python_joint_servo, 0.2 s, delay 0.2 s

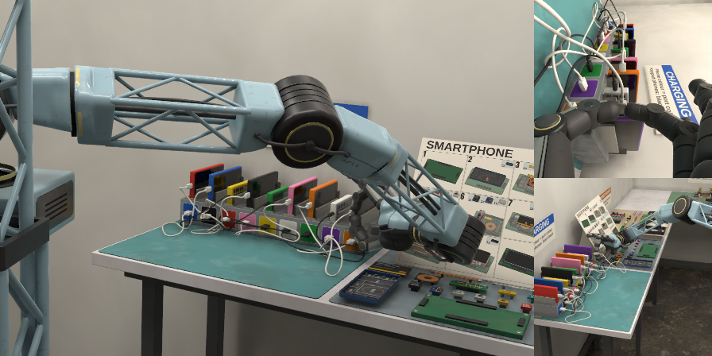R joints 71 87 29 45 49 92 -122, 683 -565 102, 67 74 -4, 8 -2 100, 5, tips 0 -16 159, 30 94 176, 0 12 160, -30 95 176. Torso joints 546. Camera -938 -542 495, 97 10 -20, 12 -99 5
arm.servo_j([1.239, 1.522, 0.507, 0.777, 0.859, 1.613, -2.121])
arm.gripper.move(0.005)
arm.move_thumb(0.000, -0.016, 0.159)
arm.move_index(0.030, 0.094, 0.176)
arm.move_middle(0.000, 0.012, 0.160)
arm.move_ring(-0.030, 0.095, 0.176)
torso.move(0.546)

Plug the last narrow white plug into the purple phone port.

arm.servo_j([1.234, 1.526, 0.506, 0.762, 0.857, 1.614, -2.118])
arm.gripper.move(0.000)
arm.move_thumb(0.000, -0.002, 0.149)
arm.move_middle(0.000, -0.009, 0.147)
